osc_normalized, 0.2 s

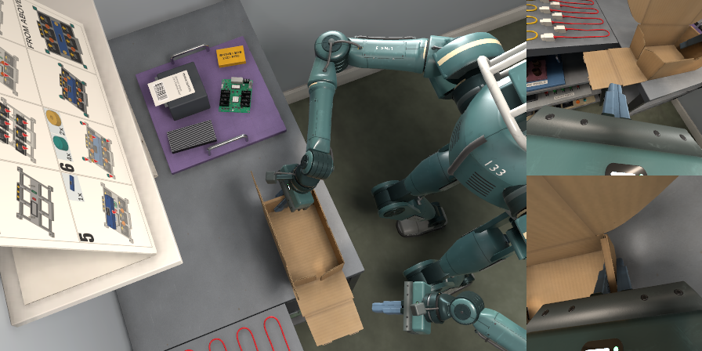R 560 -100 850, 48 2 -87, 4 -100 0, 9. L 418 232 885, 76 -34 -55, -41 -91 0, 0. Base. Camera 688 388 2301, -7 -37 -93, -95 30 -4

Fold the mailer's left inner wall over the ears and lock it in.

[0.000, 0.000, 0.000, 0.000, 0.000, 0.000, 0.88, -0.009, 0.021, -0.037, -0.006, -0.011, -0.028, 1.00, 0.000, 0.000, 0.000]
